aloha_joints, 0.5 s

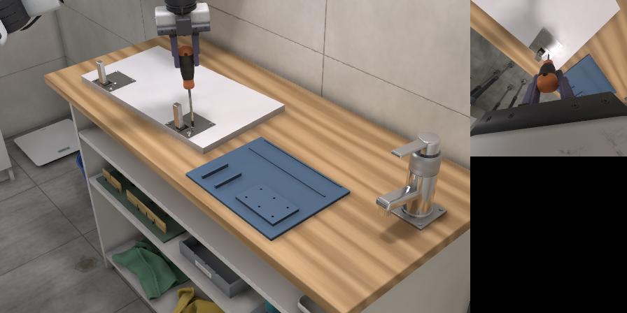R joints -63 101 82 78 81 100 86, 781 230 203, 0 0 -100, 98 -22 0, 31. Torso joints 608. Camera 481 -944 778, 27 78 -57, 94 -35 -4
[-1.097, 1.755, 1.432, 1.362, 1.417, 1.742, 1.503, 0.28, 0.608]

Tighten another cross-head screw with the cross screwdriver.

[-1.087, 1.799, 1.490, 1.338, 1.363, 1.699, 0.356, 0.20, 0.608]
